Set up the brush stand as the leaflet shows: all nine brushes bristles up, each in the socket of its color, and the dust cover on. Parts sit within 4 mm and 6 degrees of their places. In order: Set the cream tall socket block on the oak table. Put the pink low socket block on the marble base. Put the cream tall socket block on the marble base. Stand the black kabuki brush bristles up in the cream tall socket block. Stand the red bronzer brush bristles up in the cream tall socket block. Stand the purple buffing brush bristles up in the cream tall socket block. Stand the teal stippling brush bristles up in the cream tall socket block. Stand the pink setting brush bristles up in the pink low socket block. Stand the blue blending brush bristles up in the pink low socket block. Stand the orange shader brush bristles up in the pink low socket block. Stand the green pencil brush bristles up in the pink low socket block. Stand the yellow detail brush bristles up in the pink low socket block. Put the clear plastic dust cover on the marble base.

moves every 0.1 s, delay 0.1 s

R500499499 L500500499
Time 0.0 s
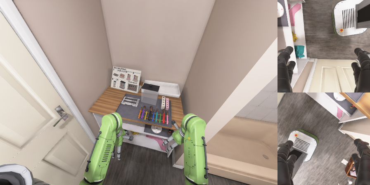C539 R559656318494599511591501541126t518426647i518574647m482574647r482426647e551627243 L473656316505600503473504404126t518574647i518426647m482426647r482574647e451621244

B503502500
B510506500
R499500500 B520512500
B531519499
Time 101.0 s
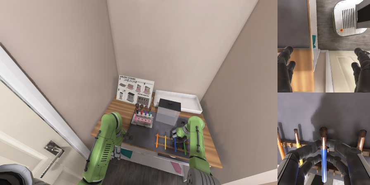C539 R573686338473596507593528477006t519490646i518512646m482511646r482489646e560622263 L473654316505600503473504404126t518574647i518426647m482426647r482574647e451618244

R480481511507496500500
R468480519512494500500
R459481524515493500500
R455482526517493500500
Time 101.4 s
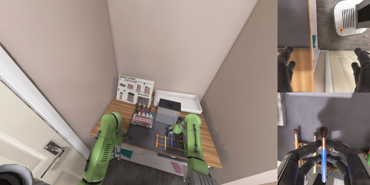C539 R561678346473594519595530489006t519490646i518512646m482511646r482489646e556622260 L473654316505600503473504404126t518574647i518426647m482426647r482574647e451618244

R455482526519492500500
R457483525520492500500
R460483523520493501500
R463484520520493502500
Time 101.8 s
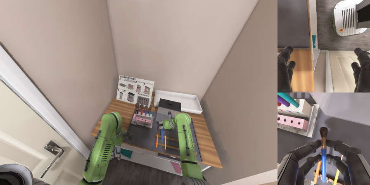C539 R544671357470587540595529507006t519490646i518512646m482511646r482489646e552625256 L473654316505600503473504404126t518574647i518426647m482426647r482574647e451618244

R465485519520493502500
R467486517520493502500
R469486516520494503500
R471487515520494503500
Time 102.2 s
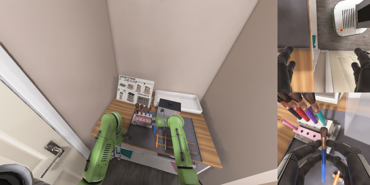C539 R530665366464572559593528524006t519490646i518512646m482511646r482489646e550629253 L473654316505600503473504404126t518574647i518426647m482426647r482574647e451618244

R473489513520494503500
R475489512520494503500
R477490510520494503500
R478490510520493504500
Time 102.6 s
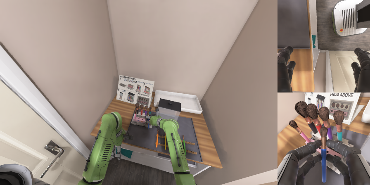C539 R519660372456553572589522539006t519490646i518512646m482511646r482489646e550634250 L473654316505600503473504404126t518574647i518426647m482426647r482574647e451618244

R480492509520493504500
R481492508520494504500
R482493507520494504500
R483494507520494504500
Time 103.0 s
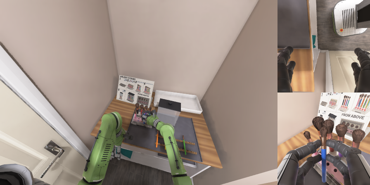C539 R510656376446529579584514552006t519490646i518512646m482511646r482489646e549639249 L473654316505600503473504404126t518574647i518426647m482426647r482574647e451618244

R484496506519494504500
R485498506518494504500
R486500506517494503500
R490503505513496502500
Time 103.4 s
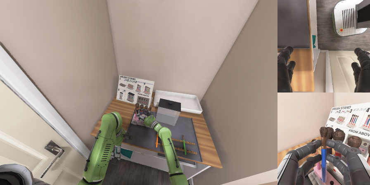C539 R504655379439506579579503561006t519490646i518512646m482511646r482489646e549645253 L473654316505600503473504404126t518574647i518426647m482426647r482574647e451618244

R493506503508498501500
R497504500503499501500
R499501499
hold
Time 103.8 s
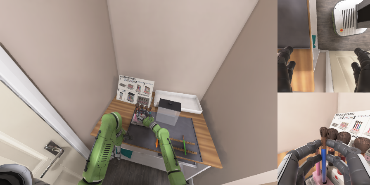C539 R502656380437500578578500563006t519490646i518512646m482511646r482489646e548646255 L473654315505600503473504404126t518574647i518426647m482426647r482574647e451618244

hold
R500500500501500500500
R500501500
R500503500
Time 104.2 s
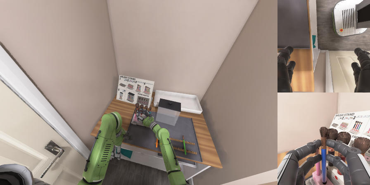C539 R502657380437499578578500563006t519490646i518512646m482511646r482489646e548646256 L473654316505600503473504404126t518574647i518426647m482426647r482574647e451618244

R500503499
R500504499
R500505498
R500509499
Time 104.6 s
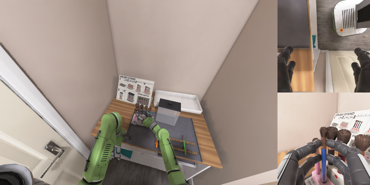C539 R502659380437499578578500563006t519490646i518512646m482511646r482489646e548647256 L473654316505600503473504404126t518574647i518426647m482426647r482574647e451618244

R500512499
R500513499
R500513499
R500510499
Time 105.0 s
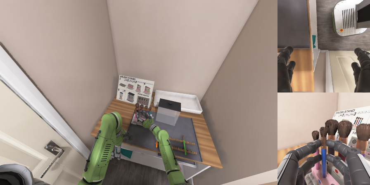C539 R502665380437499578578500563006t519490646i518512646m482511646r482489646e548648257 L473654316505600503473504404126t518574647i518426647m482426647r482574647e451618244

R500507499
R500503499
hold
hold
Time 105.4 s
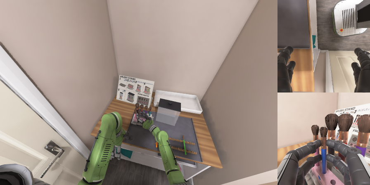C539 R502666380437499578578500563006t519490646i518512646m482511646r482489646e548648257 L473654316505600503473504404126t518574647i518426647m482426647r482574647e451618244

Rt500510496i500485494m500485494r500514494
Rt500503498i500495498m500495498r500505498
Rt500499500i500501500m500501500r500499500
Rt500499500i500501500m500501500
Rt500498500i500502500m500501500r500498500
Rt500498500i500502500m500502500r500498500
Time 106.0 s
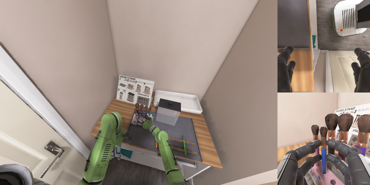C539 R502666380437500578578500563011t519487646i518514647m482513647r482487646e548648257 L473654316505600503473504404126t518574647i518426647m482426647r482574647e451618244

Rt500497500i500503500m500503500r500497500
hold
Rt500498500
Rr500499500
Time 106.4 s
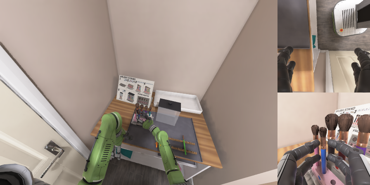C539 R502666380437499578578500563016t519485647i518516647m482516647r482485646e548648257 L473654316505600503473504404126t518574647i518426647m482426647r482574647e451618244

R501500498t500499500r500499500
R505500494
R510500488499500499500
R514500483495501499500
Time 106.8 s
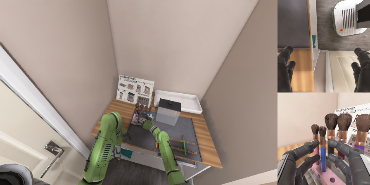C539 R504666378437500578578500563017t519484647i518517647m482516647r482484646e549648254 L473654315505600503473504404126t518574647i518426647m482426647r482574647e451618243

R516500480491503499500
R517501481486505499500
R516502483483505499500
R515502487482506499500
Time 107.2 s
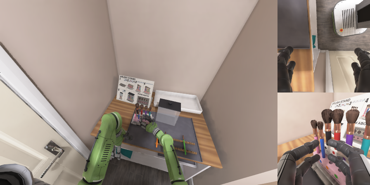C539 R510668371442516580581510558017t519484647i518517647m482516647r482484646e550646245 L473654316505600503473504404126t518574647i518426647m482426647r482574647e451618244

R514503488482506499500
R513503489482506499500
R513503489481506499500
R513503489481506499500e500491498 Le500499500
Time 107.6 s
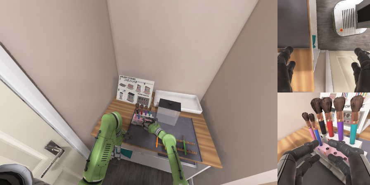C539 R516670366449537577586522546017t519484647i518517647m482516647r482484646e550641241 L473654316505600503473504404126t518574647i518426647m482426647r482574647e451618244

R512503489481505499500
R512504490481505499500
R513504490481506498500
R513504490481506498500
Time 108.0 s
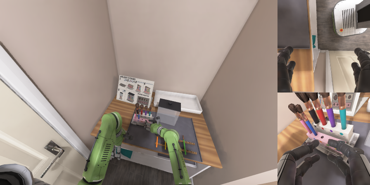C539 R522672362455557569589531532017t519484647i518517647m482516647r482484646e550638242 L473654316505600503473504404126t518574647i518426647m482426647r482574647e451618244

R512504490481506499500
R512503490481505499500
R512503490481505499500
R513503490481505498500
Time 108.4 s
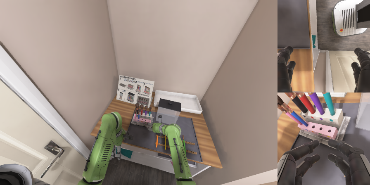C539 R527674358461574554592537516017t519484647i518517647m482516647r482484646e550633247 L473654316505600503473504404126t518574647i518426647m482426647r482574647e451618244

R513504490481506498500
R513505489481506499500
R513504489481505499500
R513504489481505499500
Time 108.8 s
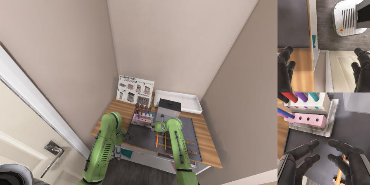C539 R533677353466587535593537498017t519484647i518517647m482516647r482484646e551629254 L473654316505600503473504404126t518574647i518426647m482426647r482574647e451618244

R514505489481505498500
R514507489482505499500
R513507489483505499500
R509507491487504499500
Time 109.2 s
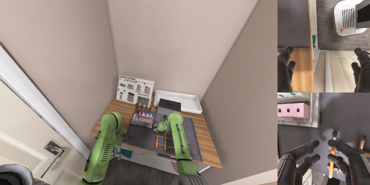C539 R538680348468594515592534482017t519484647i518517647m482516647r482484646e552624262 L473654316505600503473504404126t518574647i518426647m482426647r482574647e451618244

R507507494491503499500
hold
R501501498
hold
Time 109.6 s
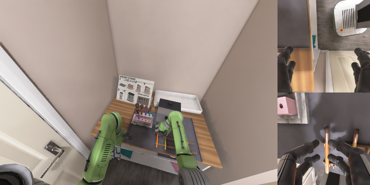C539 R540682346469595508592532477017t519484647i518517647m482516647r482484646e552623264 L473654315505600503473504404126t518574647i518426647m482426647r482574647e451618243

hold
R500504499
R500510499
R500512499
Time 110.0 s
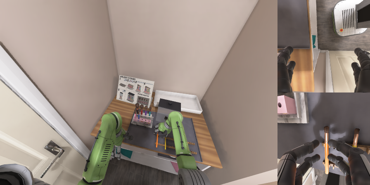C539 R540684346470595508592531477017t519484647i518517647m482516647r482484646e552624264 L473654316505600503473504404126t518574647i518426647m482426647r482574647e451618244

R500510499
R500509499
R500507499
R500504499
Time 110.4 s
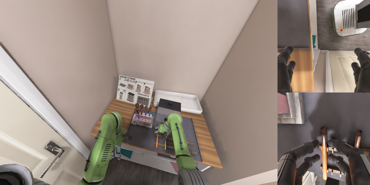C539 R540688346470595508592531477017t519484647i518517647m482516647r482484646e552625264 L473654316505600503473504404126t518574647i518426647m482426647r482574647e451618244

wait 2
Rt500503500i500496499m500496499r500502500
Rt500505500i500494499m500494499r500504500
Rt500505500i500494500m500494500r500504500
R499500499t500505500i500495500m500495500r500504500
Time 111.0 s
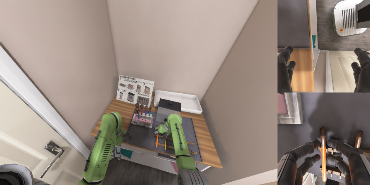C539 R540689346470595508592531477010t519487647i518513646m482513646r482486646e552625264 L473654316505600503473504404126t518574647i518426647m482426647r482574647e451618244

Rt499500500i500495500m500501500r500505500
Ri500500499m500501499
Rt500504499i500495498m500494498r500503499
Rt501510497i500488495m500486495r500509496
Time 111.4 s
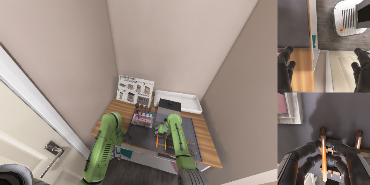C539 R540689346470595508592531477009t518487647i518512647m482513647r482489647e552625264 L473654316505600503473504404126t518574647i518426647m482426647r482574647e451618244

Rt501514494i500481491m500480491r500517491
Rt500514493i500479490m500479490r500519490
R500498500t500514493
R500493500
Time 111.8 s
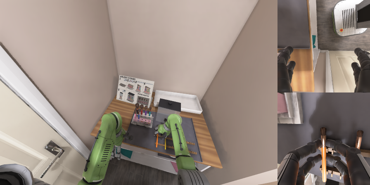C539 R540689346470595508592531477005t518490646i518511646m482510646r482490646e552625264 L473654316505600503473504404126t518574647i518426647m482426647r482574647e451618244

R500487500
R497483501504499500500i500479490
R494480503508498500500
R491480506513496500500
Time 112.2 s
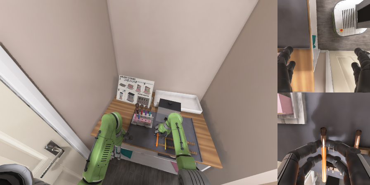C539 R539684347470595511592532479005t518490646i518511646m482510646r482490646e552624262 L473654315505600503473504404126t518574647i518426647m482426647r482574647e451618243

R488481509517495500500
R487484509519495500500
R487484510519495500500
R487485510519495501500
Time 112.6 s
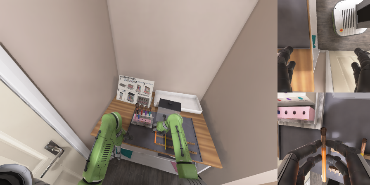C539 R535676351469590531593535494005t518490646i518511646m482510646r482490646e551627254 L473654316505600503473504404126t518574647i518426647m482426647r482574647e451618244

R487486511519495501500
R487487510519495501500
R487487510520495501500
R488487510520495501500
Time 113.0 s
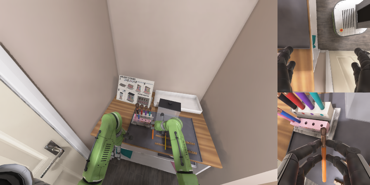C539 R529670357465578551593535510005t518490646i518511646m482510646r482490646e550631247 L473654316505600503473504404126t518574647i518426647m482426647r482574647e451618244

R488487510519495501500
R488487511519495501500r501517492
R488488511520495501500
R488489511520495501500
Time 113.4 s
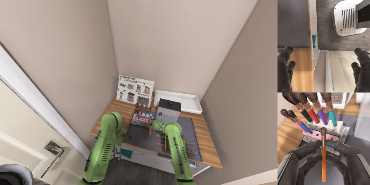C539 R524665362460562567592531526005t518490646i518511646m482510646r482490646e550634243 L473654316505600503473504404126t518574647i518426647m482426647r482574647e451618244

R488489510519495501500
R488489511519495501500
R488490511520495501500
R488491511520495501500
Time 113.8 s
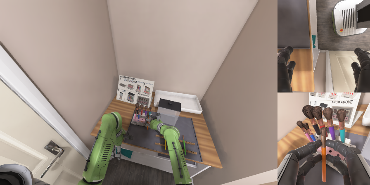C539 R519660368454542579589523540005t518490646i518511646m482510646r482490646e550639242 L473654316505600503473504404126t518574647i518426647m482426647r482574647e451618244

R488492511520495501500
R488493512519495501500
R488494512519495501500
R488496512519495501500
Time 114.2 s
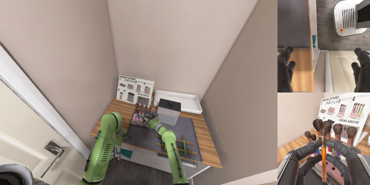C539 R514656373448519583585511551005t518490646i518511646m482510646r482490646e550644245 L473654316505600503473504404126t518574647i518426647m482426647r482574647e451618244

R490498511517496501500
R492501509512497500500
R495504506507498500500
R497504502t499513494i501479490m501479490r501517493
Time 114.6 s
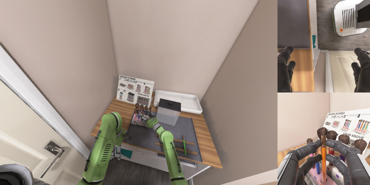C539 R510655378444501583583501556005t518490646i518511646m482510646r482490646e549648249 L473654316505600503473504404126t518574647i518426647m482426647r482574647e451618244

R499502499501500500500
Ri501479490m501479490r501517492
Ri501479490m501480491r501518492
Ri501479490m501480490r501518491
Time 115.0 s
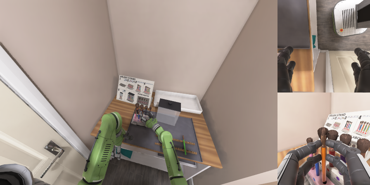C539 R509656378443500582582500557005t518490646i518510646m482510646r482489646e549648250 L473654316505600503473504404126t518574647i518426647m482426647r482574647e451618244

R500501499501500500500i501479490m501480490r501518492
R501502499
R501503499501500499500
R501502499
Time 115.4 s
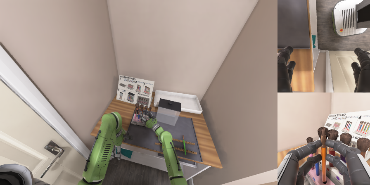C539 R510657378443499582582500557005t518490646i518510646m482510646r482489646e549648250 L473654316505600503473504404126t518574647i518426647m482426647r482574647e451618244

R500503499
R500505499
R500509499
R500512499
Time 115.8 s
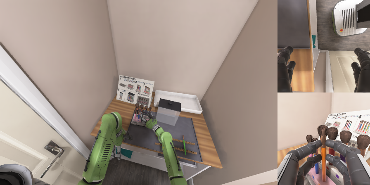C539 R510659378443500582582499557005t518490646i518510646m482510646r482489646e549649250 L473654316505600503473504404126t518574647i518426647m482426647r482574647e451618244

R500513499
R500514499
R500510499
R500507499
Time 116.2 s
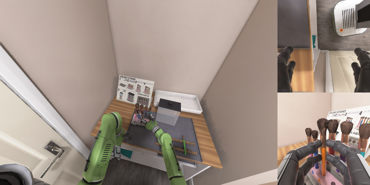C539 R510665378443499582582499557005t518490646i518510646m482510646r482489646e549649251 L473654316505600503473504404126t518574647i518426647m482426647r482574647e451618244

R500503499
hold
Rt500514493i501479490m501480490r501517492
hold
Rt500510495i501484493m501484493r501513494
Rt500504499i500494498m500495498r500505499
Rt500499500i500501500m500501500r500499500
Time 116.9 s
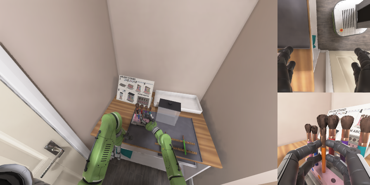C539 R510666378443500582582499557005t518489646i518510646m482510646r482489646e549649251 L473654316505600503473504404126t518574647i518426647m482426647r482574647e451618244

Rt500499500r500499500
Rt500499500i500502500m500502500r500498500
Rt500498500i500502500m500502500r500498500
Rt500497500i500504500m500503500r500497500
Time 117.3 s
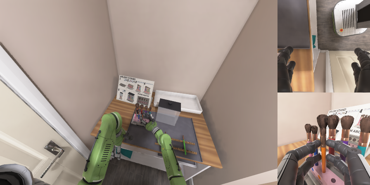C539 R510666378443500582582499557009t518487647i518513647m482512647r482487647e549649251 L473654316505600503473504404126t518574647i518426647m482426647r482574647e451618244

Ri500503500
Rm500502500
Rm500502500
R500500498
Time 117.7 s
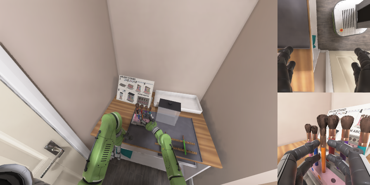C539 R510666378443500582582499557015t518485647i518516647m482515647r482484647e549649251 L473654316505600503473504404126t518574647i518426647m482426647r482574647e451618244

R504500493
R509499487499500500500
R517499482495502499500
R523500480491505497500
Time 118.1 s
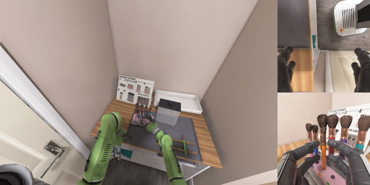C539 R512666375444501583583499556015t518485647i518516647m482516647r482484647e550649246 L473654315505600503473504404126t518574647i518426647m482426647r482574647e451618243

R524500482487507495500
R524500486485508494500
R522500490484509494500
R522501491483510493500
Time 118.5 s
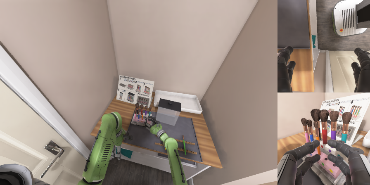C539 R522667368453521586588503548015t518485647i518516647m482516647r482484647e550645238 L473654316505600503473504404126t518574647i518426647m482426647r482574647e451618244

R521501492483510493500
R521501492483510493500e500488497
R521501492483510494500e500491501
R522502492483510493500
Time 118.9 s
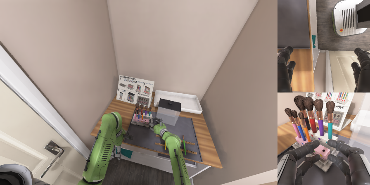C539 R531669365467545583594505534015t518485647i518516647m482516647r482484647e550641236 L473655316505600503473504404126t518574647i518426647m482426647r482574647e451618244

R521502492483510493500
R521503491483510493500
R521503491483511493500
R522503490483511493500
